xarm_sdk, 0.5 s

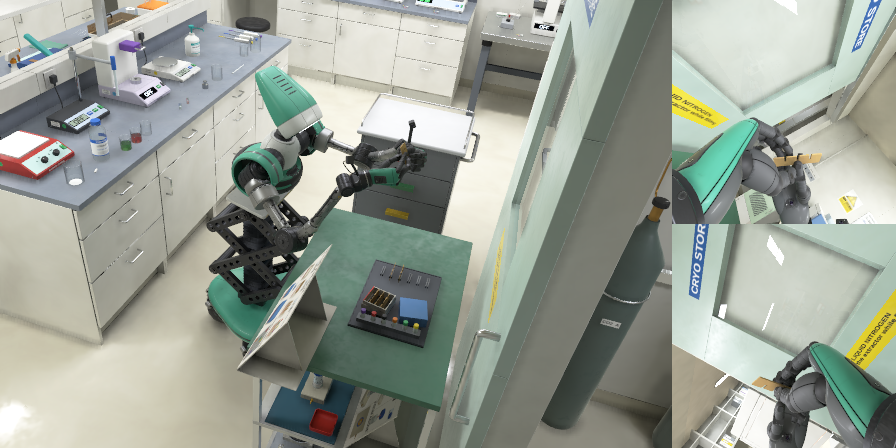R 621 -186 471, 27 91 32, 95 -31 7, 0, tips 15 38 124, 24 49 125, 7 53 125, -10 43 56, -22 42 51. L 624 -157 458, -23 -93 29, -97 21 -8, 20, tips 15 -30 124, 24 -64 126, 6 -65 125, -10 -40 64, -22 -39 57. Base. Camera 989 -1858 1386, -27 77 -58, 92 39 9
right.set_servo_cartesian([620.7, -186.0, 470.7, 11.7, -70.7, -118.9])
right.set_gripper_position(0)
right.move_thumb(14.5, 38.0, 124.3)
right.move_index(23.6, 49.0, 125.3)
right.move_middle(6.7, 52.9, 125.4)
right.move_ring(-10.4, 42.7, 56.0)
right.move_little(-22.0, 42.0, 50.6)
left.set_servo_cartesian([624.3, -157.5, 458.2, -16.0, -72.7, 93.0])
left.set_gripper_position(175)
left.move_thumb(15.1, -29.9, 123.9)
left.move_index(23.9, -63.9, 125.7)
left.move_middle(6.5, -65.4, 125.1)
left.move_ring(-10.1, -40.3, 63.6)
left.move_little(-21.7, -39.4, 57.4)
base.move(0.0, 0.0, 0.0)

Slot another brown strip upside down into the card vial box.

right.set_servo_cartesian([633.9, -203.6, 455.3, 1.6, -75.1, -111.6])
right.move_thumb(16.2, 48.1, 121.1)
right.move_index(21.7, 43.3, 122.7)
right.move_middle(6.4, 50.2, 124.2)
right.move_ring(-10.6, 42.9, 55.9)
right.move_little(-21.6, 42.0, 50.5)
left.set_servo_cartesian([625.6, -153.3, 457.1, -15.9, -72.7, 93.0])
left.set_gripper_position(177)
left.move_thumb(15.2, -29.6, 124.0)
left.move_index(23.9, -64.0, 125.7)
left.move_middle(6.5, -65.1, 125.1)
left.move_ring(-10.1, -40.4, 65.9)
left.move_little(-21.5, -39.2, 59.0)
